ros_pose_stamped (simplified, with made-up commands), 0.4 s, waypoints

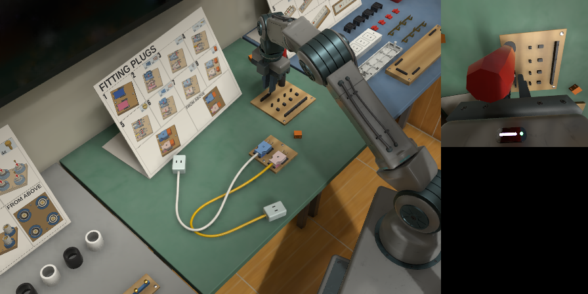R 570 -344 808, 0 -1 -100, -95 31 0, 15. Base. Camera 147 788 1932, 30 -57 -76, -90 -44 -2
pose: {position: {x: 0.5705, y: -0.3438, z: 0.8085}, orientation: {x: 0.588, y: -0.809, z: 0.002, w: 0.002}}
gripper: {position: 0.0148}
base: {forward: 0.0000, left: 0.0000, turn_left: 0.000}

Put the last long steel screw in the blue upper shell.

pose: {position: {x: 0.5708, y: -0.3440, z: 0.7957}, orientation: {x: 0.587, y: -0.810, z: 0.002, w: 0.001}}
